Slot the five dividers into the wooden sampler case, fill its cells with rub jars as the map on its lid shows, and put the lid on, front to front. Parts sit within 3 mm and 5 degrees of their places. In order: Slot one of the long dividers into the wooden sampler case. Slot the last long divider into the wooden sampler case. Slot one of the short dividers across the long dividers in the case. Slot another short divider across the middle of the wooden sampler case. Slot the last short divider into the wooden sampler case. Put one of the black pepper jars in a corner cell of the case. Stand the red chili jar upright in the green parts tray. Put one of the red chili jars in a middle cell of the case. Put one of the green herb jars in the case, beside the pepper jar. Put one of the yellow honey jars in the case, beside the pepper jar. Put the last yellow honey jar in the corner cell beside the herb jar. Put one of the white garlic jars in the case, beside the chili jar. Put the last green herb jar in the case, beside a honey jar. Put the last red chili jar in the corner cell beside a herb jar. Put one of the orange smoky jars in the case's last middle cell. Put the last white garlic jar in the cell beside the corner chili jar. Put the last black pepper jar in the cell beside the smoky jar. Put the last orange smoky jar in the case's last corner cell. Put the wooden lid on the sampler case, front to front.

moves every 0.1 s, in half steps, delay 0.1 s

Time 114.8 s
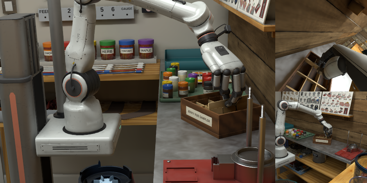C515 R568603592502600508547506412000t521556676i534576677m508575677r485561580l469559572e453514652

Rt504532486i496485494m499484492
hold
hold
R500502500502500500500
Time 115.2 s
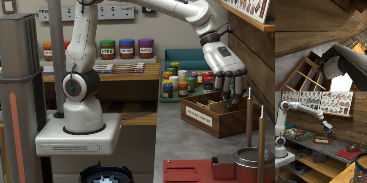C515 R568603591501599511547509412000t521556676i534576677m508575677r485561580l469559572e454514651

R500504498504500502500
R500508498503500504500
R500510498503500504500
R500516500
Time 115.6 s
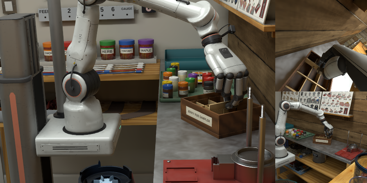C515 R568605591498599513547512413000t521556676i533576677m508575677r485561580l469559572e457514650

R498520500
R498522502
R498522502
R498524502
